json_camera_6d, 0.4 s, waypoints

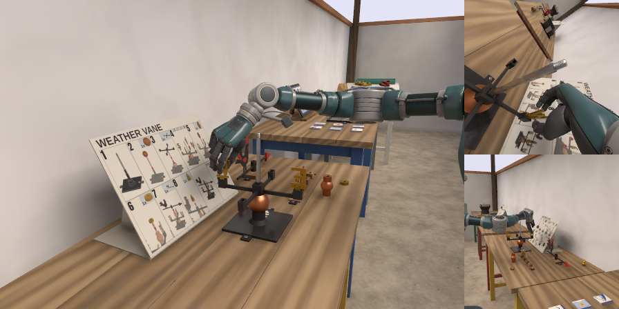R -25 33 882, -33 86 39, -55 16 -82, 27, tips 15 26 124, 24 67 125, 6 68 125, -10 41 64, -22 40 58. Base. Camera 429, -2 -96 -28
{"arm": {"position": [-0.025, 0.033, 0.882], "rotation": [0.767, 0.481, -0.424, -0.552, 0.160, -0.818], "gripper": 0.027, "thumb": [0.015, 0.026, 0.124], "index": [0.024, 0.067, 0.125], "middle": [0.006, 0.068, 0.125], "ring": [-0.010, 0.041, 0.064], "little": [-0.022, 0.040, 0.058]}, "base": [0.000, 0.000, 0.000]}

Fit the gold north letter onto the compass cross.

{"arm": {"position": [-0.005, -0.007, 0.868], "rotation": [0.763, 0.471, -0.442, -0.568, 0.162, -0.807], "gripper": 0.026, "thumb": [0.015, 0.027, 0.124], "index": [0.024, 0.068, 0.125], "middle": [0.006, 0.068, 0.125], "ring": [-0.010, 0.040, 0.066], "little": [-0.021, 0.039, 0.060]}, "base": [0.000, 0.000, 0.000]}
